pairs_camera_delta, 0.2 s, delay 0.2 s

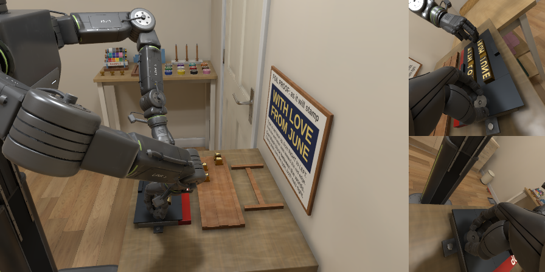R -119 195 744, -2 88 48, -73 -34 59, 18, tips 13 23 104, 21 53 105, 4 53 105, -8 34 50, -18 33 45. L -143 84 953, 2 90 44, -39 -40 83, 19, tips 12 -22 104, 20 -53 105, 5 -53 105, -8 -33 50, -18 -33 45. Base. Camera 555, 0 -88 -47

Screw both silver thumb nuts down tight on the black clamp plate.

R: position x=+0 y=+1 z=-1 rotation rx=+0.2 ry=+47.8 rz=+25.5 grip=-15 thumb thumb_x=+3 thumb_y=+25 thumb_z=-10 index index_x=-3 index_y=-12 index_z=-5 middle middle_x=+1 middle_y=-11 middle_z=-4 ring ring_x=-1 ring_y=+1 ring_z=-3 little little_x=+0 little_y=+1 little_z=-2 | L: position x=+1 y=-1 z=+0 rotation rx=-0.1 ry=+37.0 rz=+20.1 grip=-15 thumb thumb_x=+3 thumb_y=-26 thumb_z=-10 index index_x=-1 index_y=+10 index_z=-3 middle middle_x=+0 middle_y=+8 middle_z=-3 ring ring_x=+0 ring_y=-1 ring_z=-2 little little_x=+0 little_y=-1 little_z=-2 | base forward=+0 left=+0 turn_left=+0.0
